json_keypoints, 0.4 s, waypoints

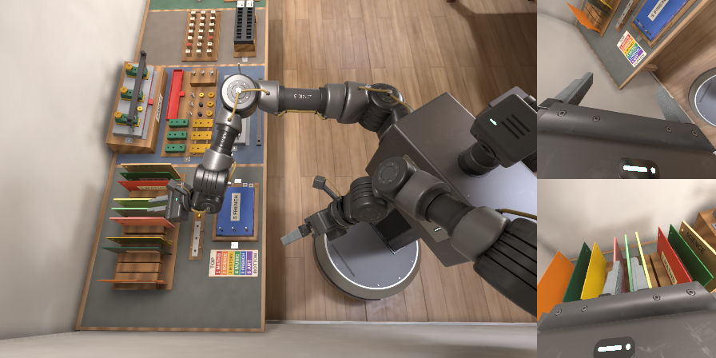R 746 -430 155, 80 -50 -35, -53 -85 0, 17. L 432 -95 285, 59 -19 -78, -79 1 -61, 110. Base. Camera 575 22 1063, -18 -34 -92, -85 53 -3
{"right": {"points": [650.0, -370.4, 196.7, 755.5, -414.1, 155.3, 735.7, -445.8, 155.3]}, "left": {"points": [361.0, -72.7, 378.8, 380.6, -94.8, 245.6, 483.9, -96.1, 324.4]}, "base": [0.0, 0.0, 0.000]}

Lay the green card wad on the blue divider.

{"right": {"points": [651.0, -370.7, 127.5, 756.2, -415.1, 86.1, 736.2, -446.7, 86.1]}, "left": {"points": [360.3, -73.1, 379.0, 379.9, -95.2, 245.7, 483.2, -96.6, 324.6]}}
